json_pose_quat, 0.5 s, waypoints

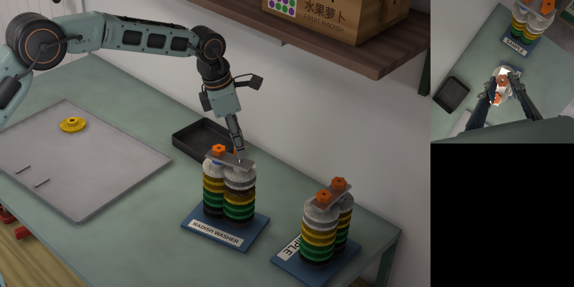R 690 -163 261, 23 -18 -96, -60 -80 0, 32. Base. Camera -165 -939 1116, 57 57 -59, 71 -70 0
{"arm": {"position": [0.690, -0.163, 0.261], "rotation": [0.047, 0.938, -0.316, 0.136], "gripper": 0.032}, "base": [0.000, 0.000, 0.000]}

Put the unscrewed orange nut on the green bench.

{"arm": {"position": [0.614, -0.149, 0.284], "rotation": [0.022, 0.976, -0.164, 0.140], "gripper": 0.001}}
